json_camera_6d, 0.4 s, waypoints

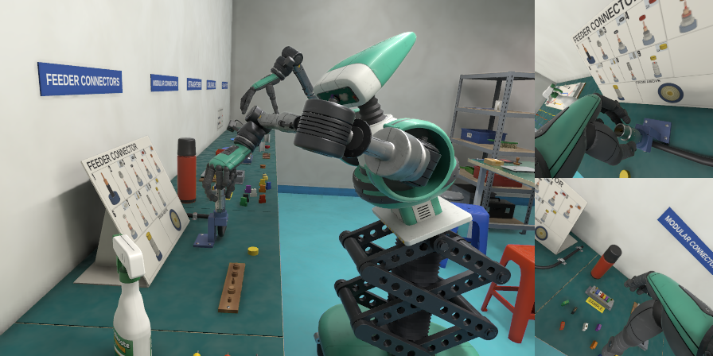R -25 -238 1329, -4 97 23, -100 -3 -6, 96, tips 15 -12 123, 21 106 124, 4 106 125, -13 107 122, -28 104 102. L -122 44 966, -7 97 22, 76 -9 65, 30, tips 15 -24 125, 24 -69 125, 6 -69 125, -10 -40 66, -22 -39 59. Camera 1075, 5 -97 -24
{"right": {"position": [-0.025, -0.238, 1.329], "rotation": [0.056, 0.233, -0.971, -0.997, -0.030, -0.064], "gripper": 0.096, "thumb": [0.015, -0.012, 0.123], "index": [0.021, 0.106, 0.124], "middle": [0.004, 0.106, 0.125], "ring": [-0.013, 0.107, 0.122], "little": [-0.028, 0.104, 0.102]}, "left": {"position": [-0.122, 0.044, 0.966], "rotation": [-0.649, -0.213, 0.730, 0.757, -0.089, 0.648], "gripper": 0.030, "thumb": [0.015, -0.024, 0.125], "index": [0.024, -0.069, 0.125], "middle": [0.006, -0.069, 0.125], "ring": [-0.010, -0.040, 0.066], "little": [-0.022, -0.039, 0.059]}}

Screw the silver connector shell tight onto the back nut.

{"right": {"position": [-0.025, -0.238, 1.328], "rotation": [0.056, 0.234, -0.971, -0.997, -0.030, -0.064], "gripper": 0.096, "thumb": [0.015, -0.012, 0.123], "index": [0.021, 0.106, 0.124], "middle": [0.004, 0.106, 0.125], "ring": [-0.013, 0.107, 0.122], "little": [-0.028, 0.104, 0.102]}, "left": {"position": [-0.121, 0.045, 0.965], "rotation": [-0.647, -0.201, 0.735, 0.760, -0.096, 0.643], "gripper": 0.023, "thumb": [0.015, -0.030, 0.125], "index": [0.024, -0.065, 0.125], "middle": [0.006, -0.065, 0.125], "ring": [-0.010, -0.040, 0.065], "little": [-0.021, -0.039, 0.060]}}
